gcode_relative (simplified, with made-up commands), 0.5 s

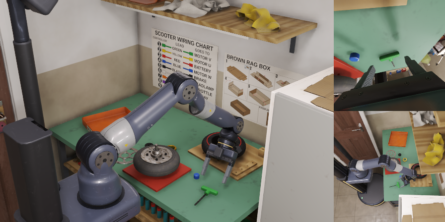R 502 -141 56, -61 -10 -79, 16 -99 1, 86. Base. Camera -595 -1011 1060, 62 64 -45, 72 -70 -1

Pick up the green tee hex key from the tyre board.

G91 G1 X-21.1 Y-5.9 Z-26.8 A0.0 B0.1 C-0.5 S85.9
